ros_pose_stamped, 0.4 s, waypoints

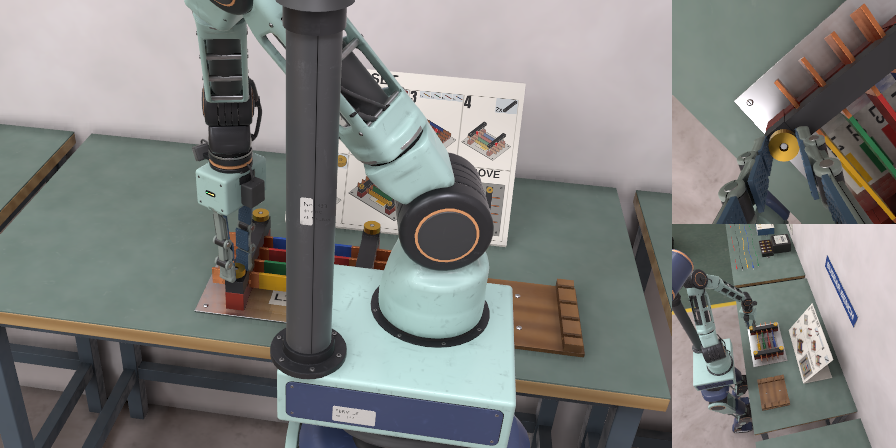R 233 312 90, 0 0 -100, 91 -42 0, 27. Base. Camera -785 10 860, 83 12 -55, 16 -99 3
pose: {position: {x: 0.2329, y: 0.3117, z: 0.0895}, orientation: {x: 0.844, y: 0.536, z: 0.002, w: 0.002}}
gripper: {position: 0.0272}
base: {forward: 0.0000, left: 0.0000, turn_left: 0.000}

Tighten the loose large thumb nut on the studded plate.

pose: {position: {x: 0.2364, y: 0.3095, z: 0.0895}, orientation: {x: 0.936, y: 0.351, z: 0.002, w: 0.006}}
gripper: {position: 0.0395}
